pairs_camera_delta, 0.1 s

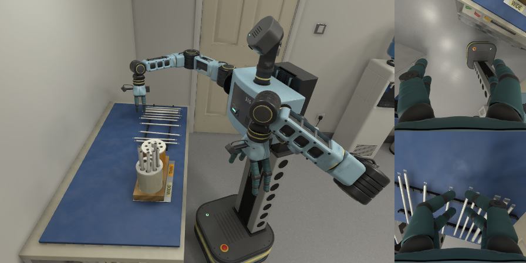R -309 -126 1325, -4 89 46, -24 -45 86, 15, tips 19 -16 131, 19 16 131, -19 16 131, -19 -16 131. L 149 121 714, -7 81 58, -39 -56 73, 112, tips 19 66 131, 19 -66 131, -19 -66 131, -19 66 131. Base. Camera 795, 7 -81 -58

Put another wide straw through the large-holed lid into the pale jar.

R: position x=-19 y=-13 z=+67 rotation rx=+9.9 ry=+11.0 rz=+1.0 thumb thumb_x=+0 thumb_y=+0 thumb_z=+0 index index_x=+0 index_y=+0 index_z=+0 middle middle_x=+0 middle_y=+0 middle_z=+0 ring ring_x=+0 ring_y=+1 ring_z=+0 | L: position x=+0 y=+0 z=+0 | base forward=+0 left=+0 turn_left=+0.0
